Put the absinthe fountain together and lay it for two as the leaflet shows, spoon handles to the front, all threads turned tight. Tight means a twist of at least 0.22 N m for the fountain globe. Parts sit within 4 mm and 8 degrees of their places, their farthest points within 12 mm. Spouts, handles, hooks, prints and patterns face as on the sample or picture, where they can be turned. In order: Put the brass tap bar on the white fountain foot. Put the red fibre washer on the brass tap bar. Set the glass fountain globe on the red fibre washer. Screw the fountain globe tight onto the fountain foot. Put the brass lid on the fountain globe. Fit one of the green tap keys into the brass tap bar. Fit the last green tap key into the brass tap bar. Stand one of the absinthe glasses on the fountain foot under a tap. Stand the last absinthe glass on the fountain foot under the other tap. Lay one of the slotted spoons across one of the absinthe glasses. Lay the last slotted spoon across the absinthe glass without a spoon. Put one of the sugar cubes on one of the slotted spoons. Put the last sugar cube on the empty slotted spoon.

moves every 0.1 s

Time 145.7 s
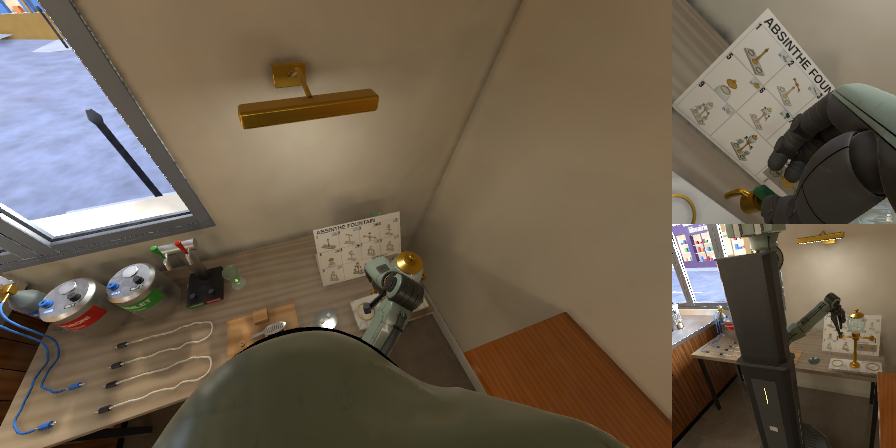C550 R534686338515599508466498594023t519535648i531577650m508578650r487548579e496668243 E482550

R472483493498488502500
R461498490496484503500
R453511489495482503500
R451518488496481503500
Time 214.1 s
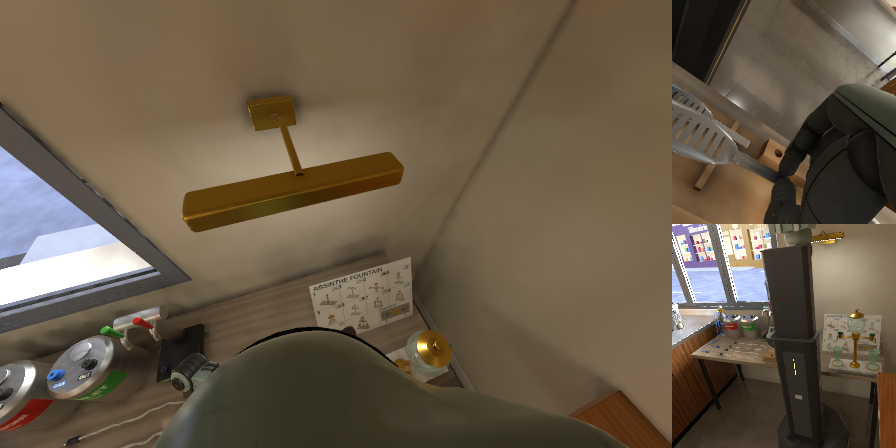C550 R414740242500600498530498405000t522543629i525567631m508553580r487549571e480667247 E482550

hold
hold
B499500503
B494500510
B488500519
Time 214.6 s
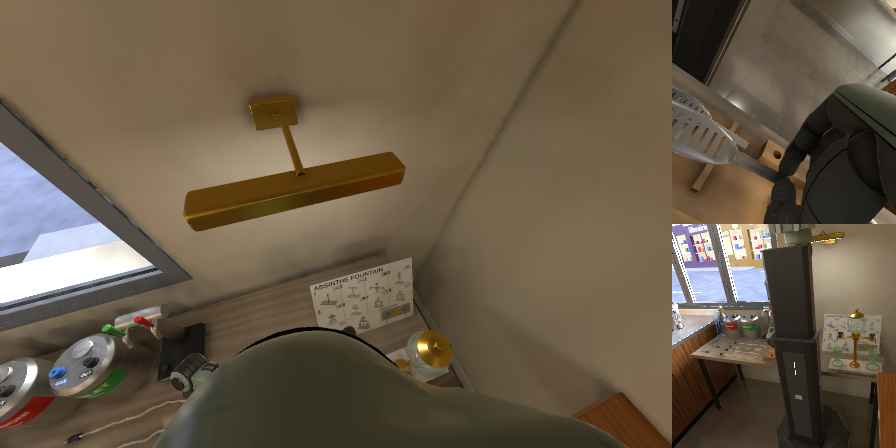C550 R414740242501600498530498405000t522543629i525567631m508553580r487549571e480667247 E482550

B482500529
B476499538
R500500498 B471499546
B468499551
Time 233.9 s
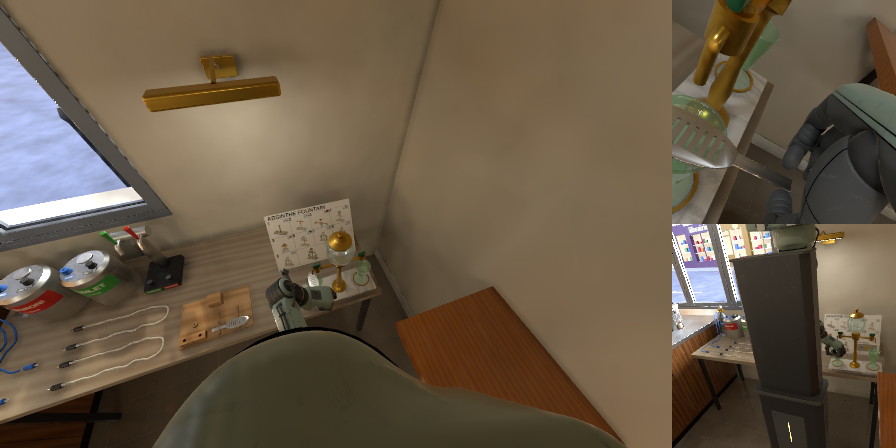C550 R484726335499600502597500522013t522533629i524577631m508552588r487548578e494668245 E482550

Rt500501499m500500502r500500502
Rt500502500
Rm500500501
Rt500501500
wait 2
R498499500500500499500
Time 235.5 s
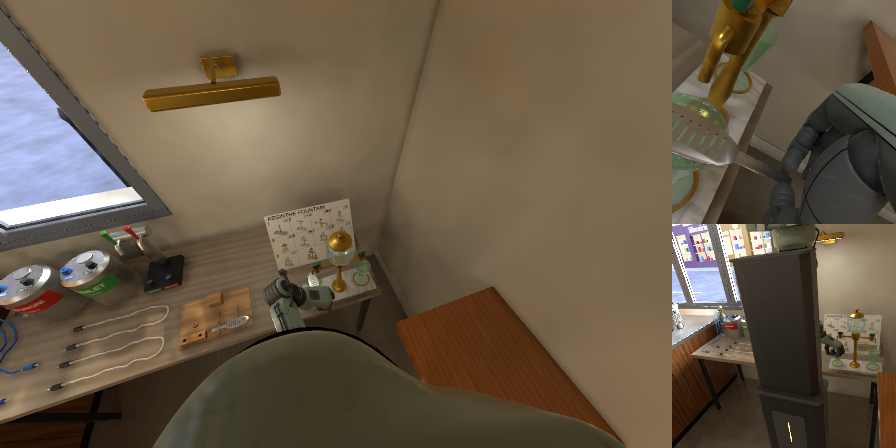C550 R483726334501600502597499522003t522539629i524571631m508552589r487549580e494668246 E482550

Rt500501500i501495500
Rt500503500i500495500
Rt500504500i500495500
Rt500505500i500495500
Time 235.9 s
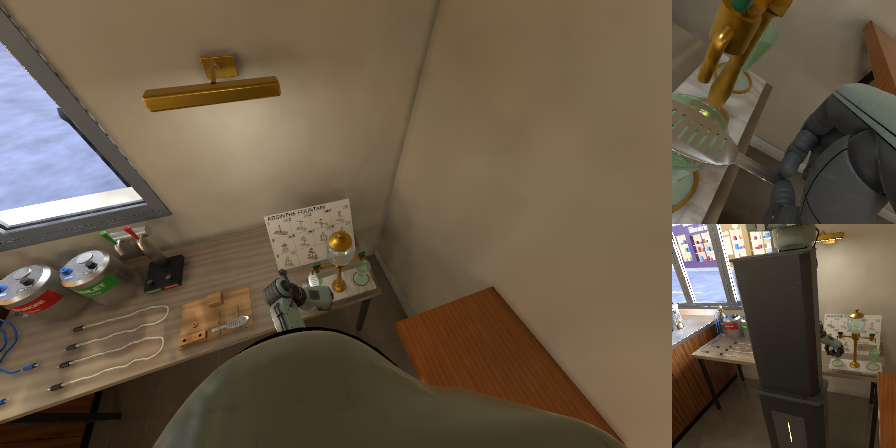C550 R483726334501600502597499522000t522541629i524566632m508552589r487549580e494668246 E482550

Rt500501499i500498498
Rt500503497i501496496m500500497r500500497
Rm500499496r500500496
Rm500500496
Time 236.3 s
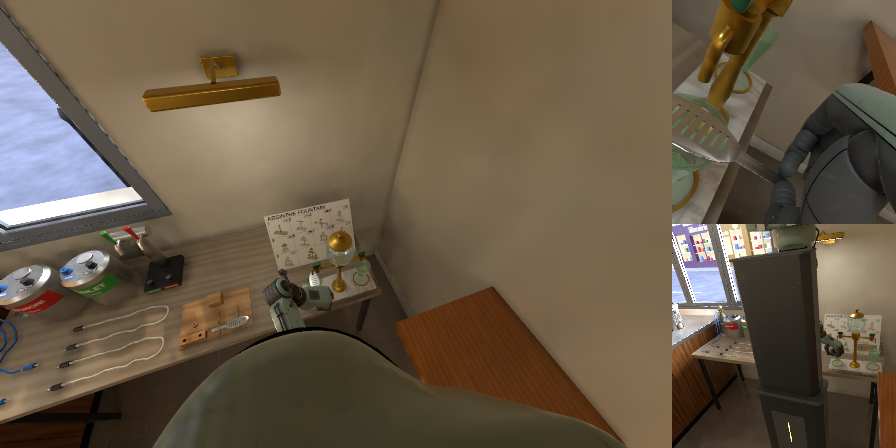C550 R483726334501600502597499522000t522541629i525566631m508552586r487549576e494668246 E482550

Ri501497498m500500496r500500497
Rm500500496r500500497
hold
Rm500500497r500501497
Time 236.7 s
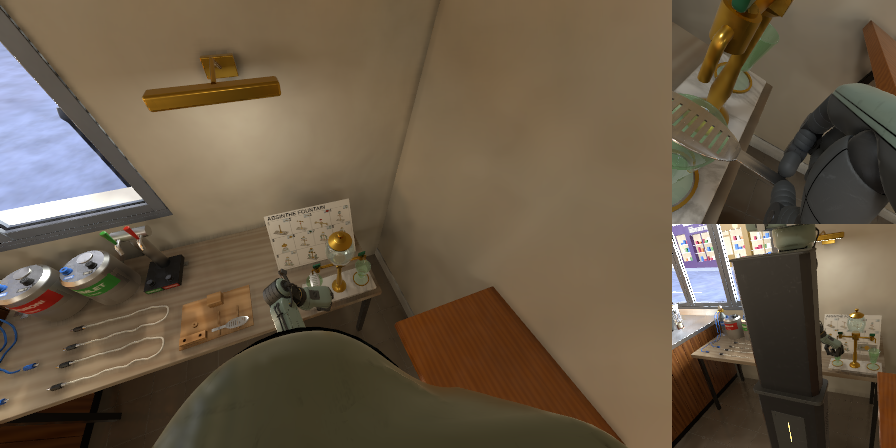C550 R483726334501600502597499522000t522541628i525566631m508552582r487549573e494668246 E482550

R500499500500499499500
R501498500500498498500
R501498501499497498500
R501499501499495497500t501503499m500501499r500501499
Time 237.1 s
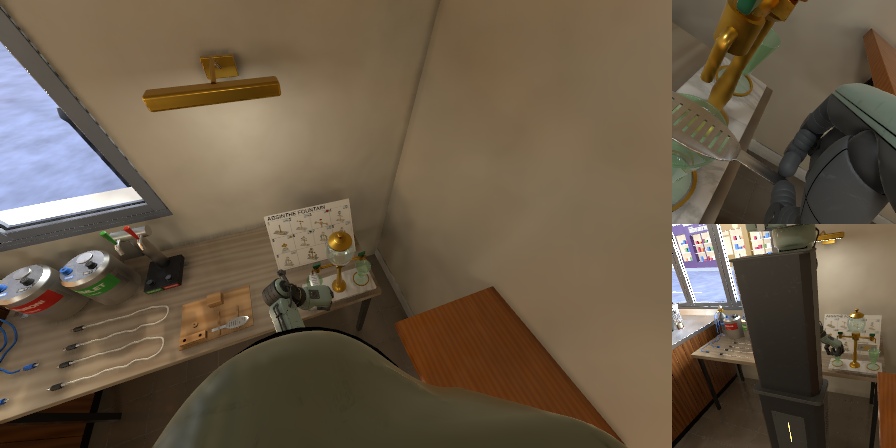C550 R483725335503600501596496526000t522541628i525566631m508552580r487550571e494668246 E482550

R501500501499495497500
R501502501499496497500
R501502501500497498500
hold
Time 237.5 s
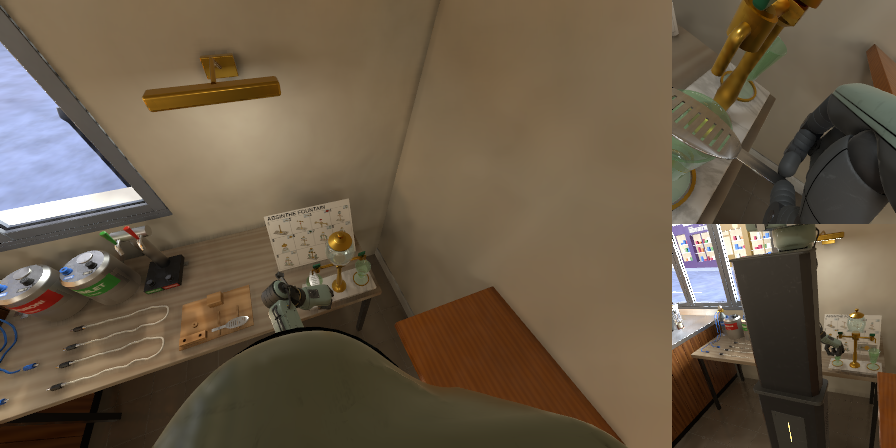C550 R484726335507600501595493531000t522541628i525566631m508553579r487551570e494668246 E482550

hold
hold
R500499500m500500502r500499501
Rm500500503r500499503
R500500500m500500504r500499503
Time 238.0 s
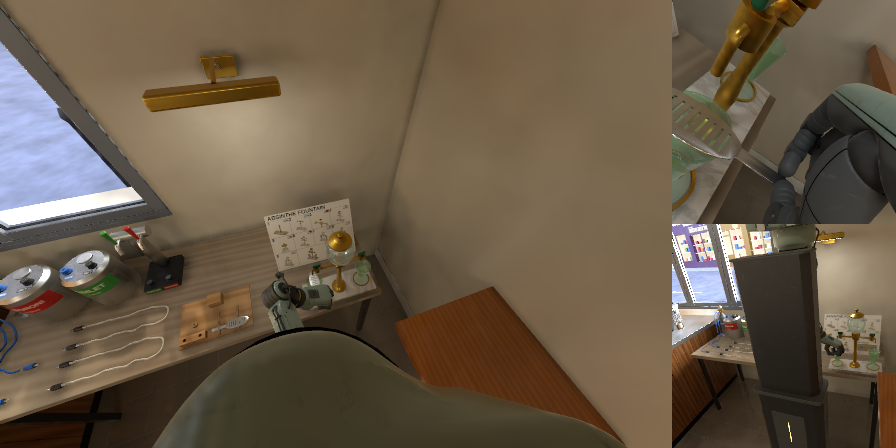C550 R484726335507600501595493531000t523541628i525566631m508553582r487550572e494668245 E482550

R500501500r500500503
R500501500r500500502
R500501500
R500501500
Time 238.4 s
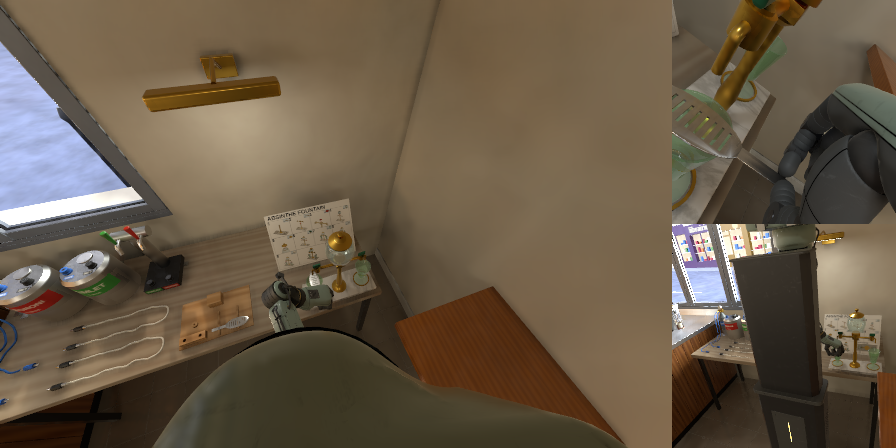C550 R484726335507600501595493531000t523541628i525566631m508553584r487549575e494668246 E482550

hold
Rm500499501
hold
hold
R500499500499499500500
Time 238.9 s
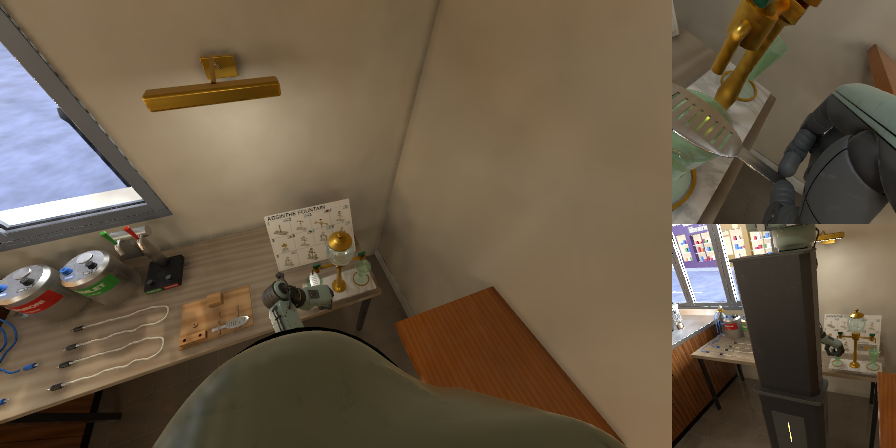C550 R484726335507600501595493531000t523541628i525566631m508552584r487549575e494668246 E482550

R500498500498498499500
R500498500498498499500
R500500500498498499500
hold
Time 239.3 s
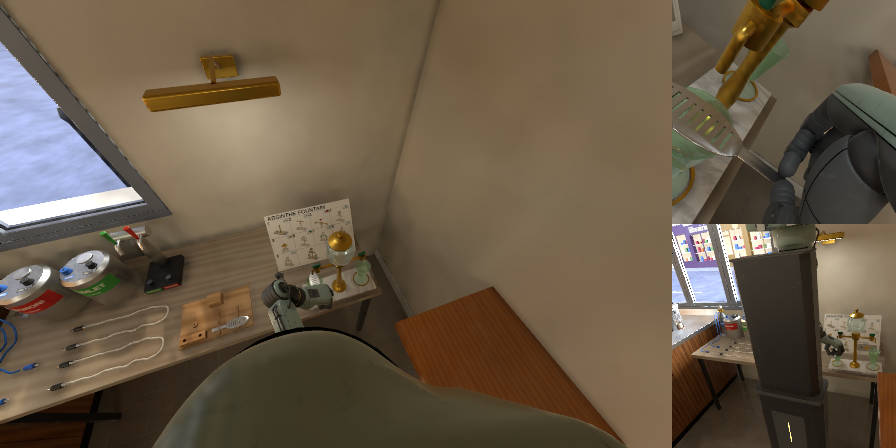C550 R484726335508600498594493534000t523541628i525566631m508552584r487549575e494668246 E482550

hold
hold
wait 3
R500501500
hold
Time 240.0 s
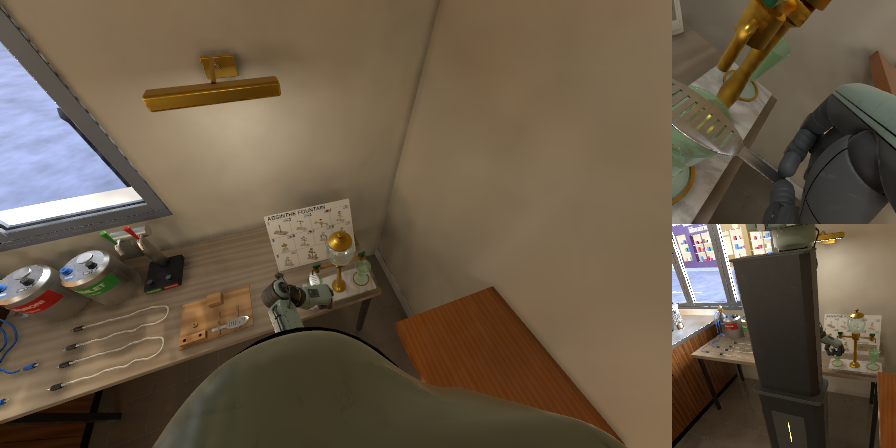C550 R484726335508600498594493535000t523541628i525566631m508552584r487549575e494668246 E482550

R500501500
hold
hold
hold
R500499500499499500500
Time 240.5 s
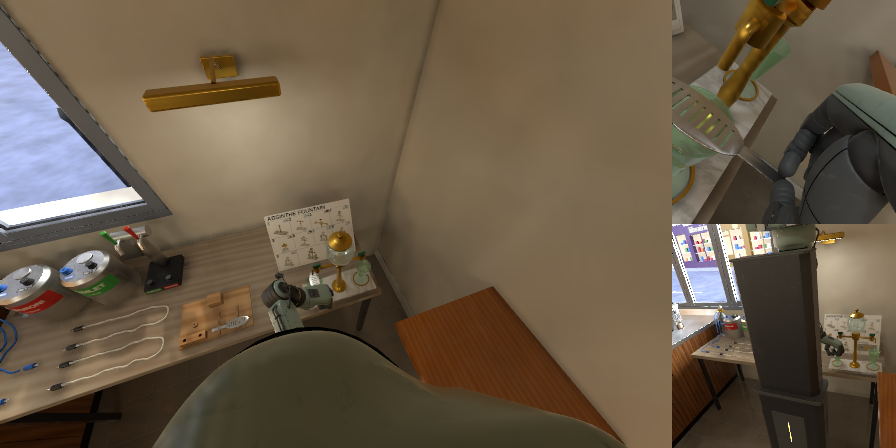C550 R484726335508600498593493535000t523541628i525566631m508552584r487549575e494668246 E482550

R500498500498498500500
R500499500498498500500
R499501500
R499501500499499499500
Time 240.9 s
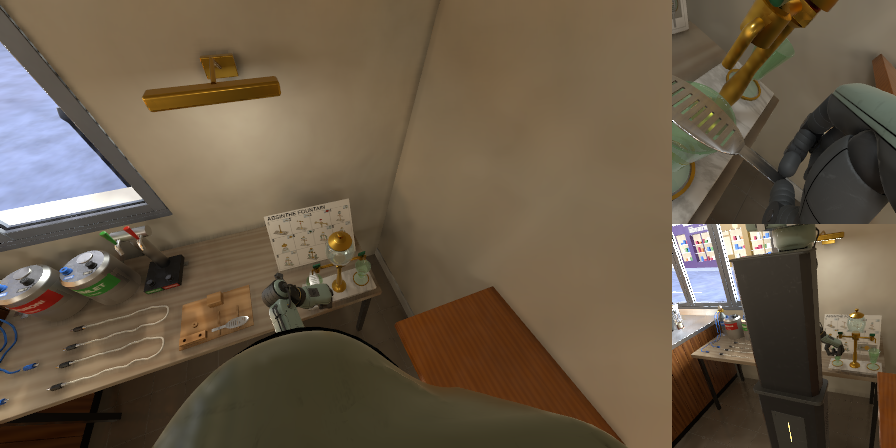C550 R484726335509600496593493537000t523541628i525566631m508552584r487549575e493668246 E482550

R500500500
hold
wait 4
R500501500
hold
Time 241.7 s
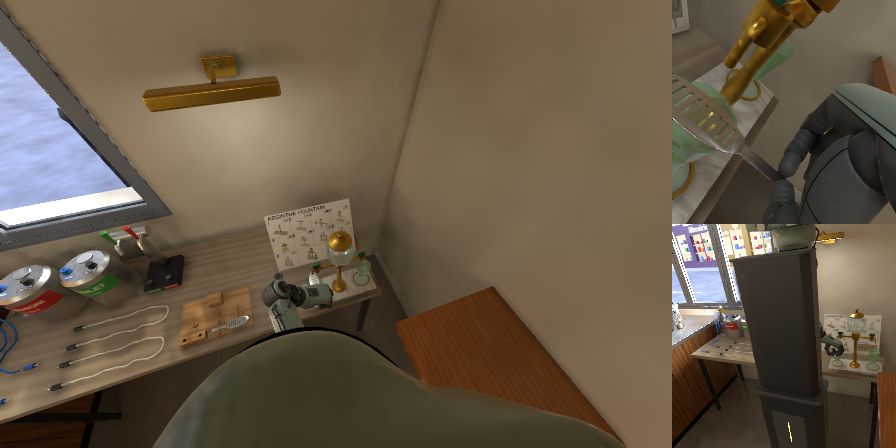C550 R484726335509599496592493538000t523541628i525566631m508552584r487549575e493668246 E482550

R500501500
R500501500
hold
hold
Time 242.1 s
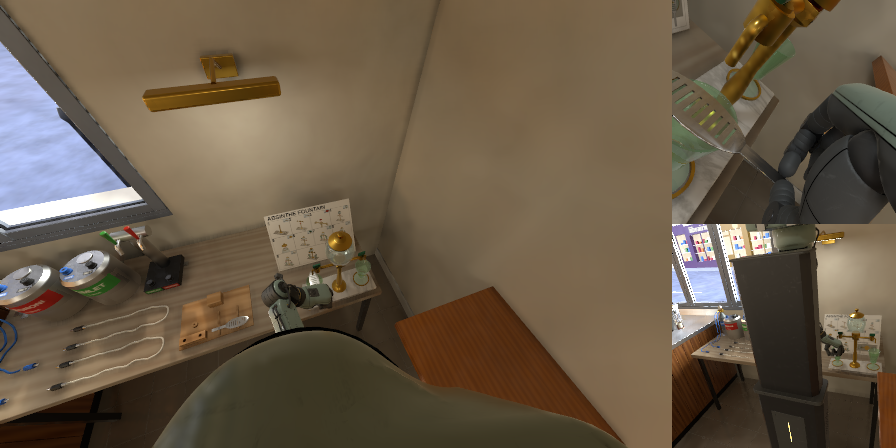C550 R484726335509599496592493538000t523541628i525566631m508552584r487549575e493668246 E482550

Rt499502499i500497499
Rt500501500i500499500
Rt500499500i500501500
hold
Rt500499500i500502500
Rt500498500i500502500
Rt500495500i499507500m500500503r500499502
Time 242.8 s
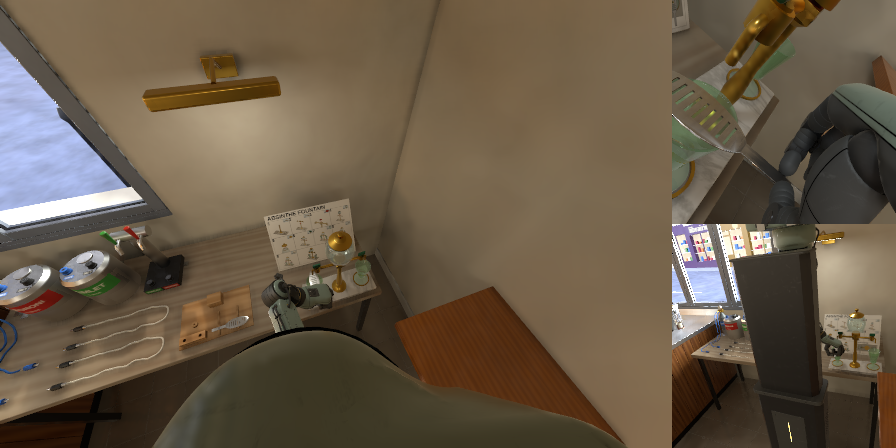C550 R484726335509599496592493538001t523540629i525568631m508552584r487549575e493668246 E482550

Rt499493500i498510500m500500504r500499504
Rt499495500
Rt499499500m499500502r500500502
Rt500501500r500500501
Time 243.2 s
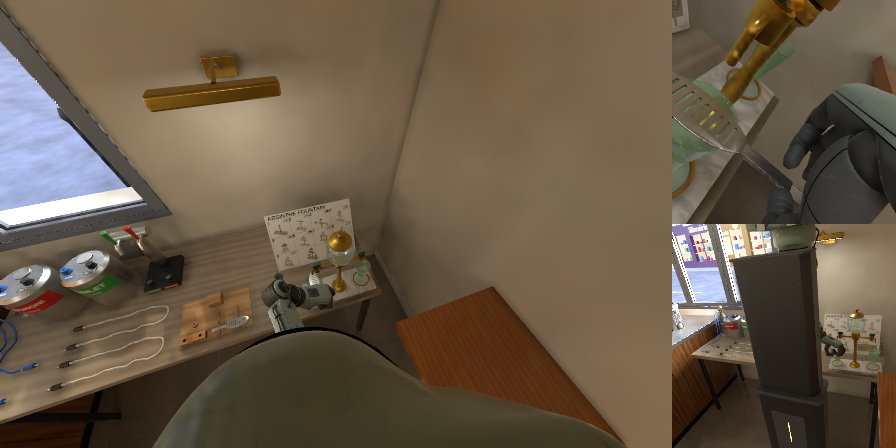C550 R484726335509599496592493538012t522534629i523578631m508552589r487548579e493668246 E482550

Rr500500501
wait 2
R499492500
R498484500
R495476500500497501500
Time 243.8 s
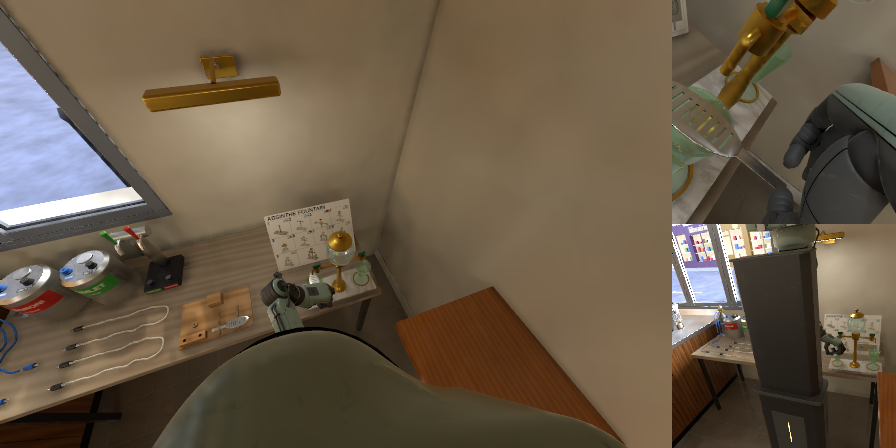C550 R483723335509599496592493538011t522535628i523578631m507552589r487548580e493668246 E482550

R490471500500494501500
R479478498500489500500
R467491496500484500500
R461503494500482501500
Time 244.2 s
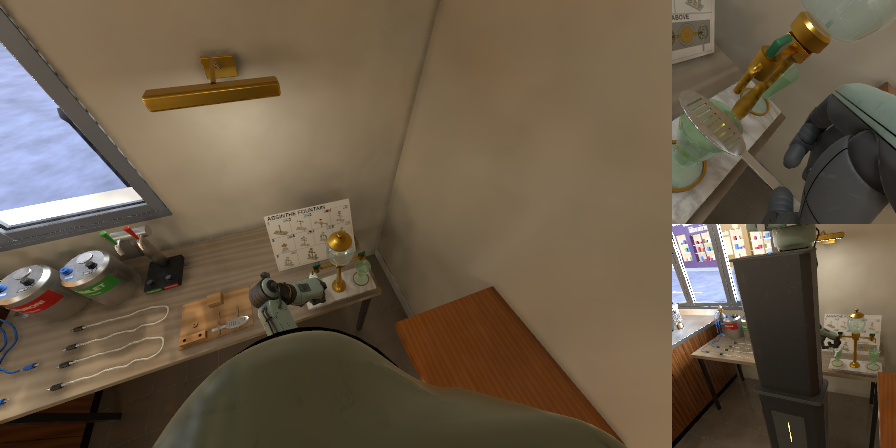C550 R474714334509600498585493552011t522535628i523578631m507552589r487548580e494668245 E482550

R458509493500482502500
R457512492499482502500
R457513493499482502500
R456513493500482502500
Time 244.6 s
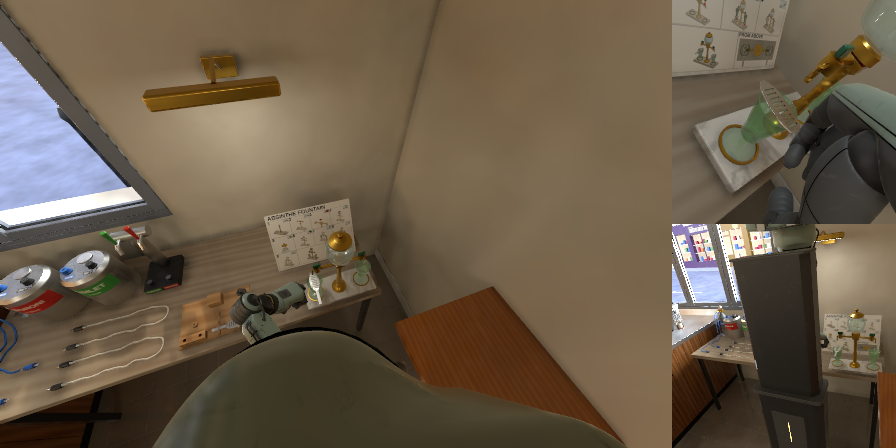C550 R456718331508600499568495573011t522535628i523578631m507552589r487548580e494668245 E482550

R455511492500482502500
R454511491499481502500
R454511491499481502500
R453511491500482503500
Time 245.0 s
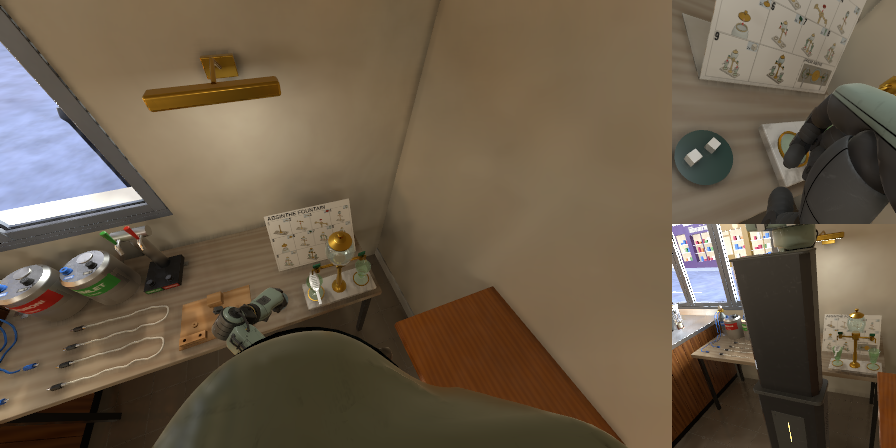C550 R436723327507600501545496589011t522535628i523578631m507552589r487548580e491668246 E482550

R453510491500482503500
R454510491499482502500
R454510491499482502500
R455509491499481502500
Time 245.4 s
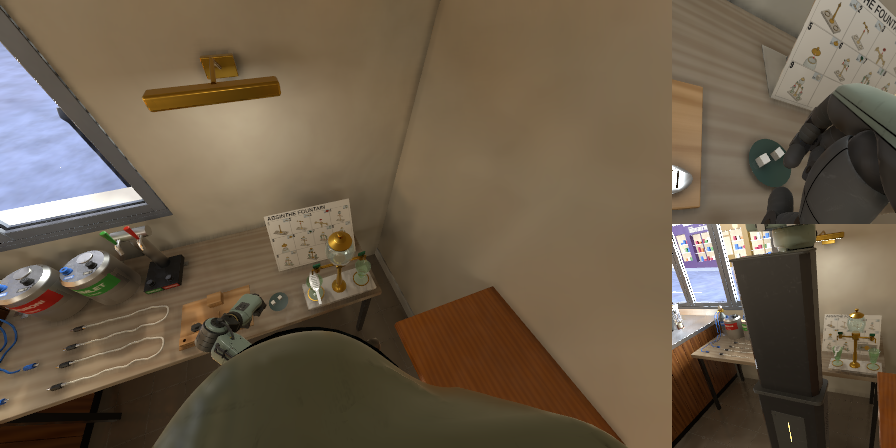C550 R415727323505600502519497598011t522535628i523578631m507552589r487548580e486667248 E482550

R456508490499481502500
R457508490500482503500
R457508490500482503500
R457511491499482502500
